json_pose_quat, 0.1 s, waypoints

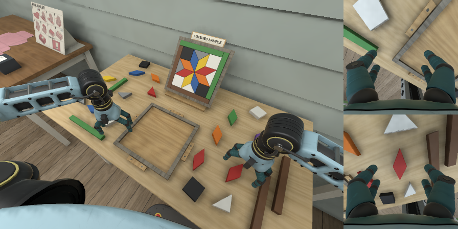R 346 -163 80, 0 -1 -100, -56 -83 1, 95, tips 19 -56 131, 19 56 132, -19 57 132, -19 -57 132. L 361 331 82, 0 0 -100, 39 -92 0, 96, tips 19 55 131, 19 -56 131, -19 -56 131, -19 56 131. Base. Head 17 52. Camera 124 23 570, 59 18 -79, 29 -96 0
{"right": {"position": [0.346, -0.163, 0.080], "rotation": [0.004, 0.955, -0.295, -0.001], "gripper": 0.095, "thumb": [0.019, -0.056, 0.131], "index": [0.019, 0.056, 0.132], "middle": [-0.019, 0.057, 0.132], "ring": [-0.019, -0.057, 0.132]}, "left": {"position": [0.361, 0.331, 0.082], "rotation": [0.001, -0.980, -0.199, -0.001], "gripper": 0.096, "thumb": [0.019, 0.055, 0.131], "index": [0.019, -0.056, 0.131], "middle": [-0.019, -0.056, 0.131], "ring": [-0.019, 0.056, 0.131]}, "base": [0.000, 0.000, 0.000], "head": [0.296, 0.907]}

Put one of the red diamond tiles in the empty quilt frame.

{"right": {"position": [0.346, -0.163, 0.054], "rotation": [0.004, 0.956, -0.294, 0.001], "gripper": 0.077, "thumb": [0.019, -0.045, 0.131], "index": [0.019, 0.045, 0.132], "middle": [-0.019, 0.046, 0.132], "ring": [-0.019, -0.046, 0.132]}, "left": {"position": [0.361, 0.331, 0.078], "rotation": [0.001, -0.979, -0.201, -0.002], "gripper": 0.077, "thumb": [0.019, 0.044, 0.131], "index": [0.019, -0.045, 0.131], "middle": [-0.019, -0.045, 0.131], "ring": [-0.019, 0.045, 0.131]}}
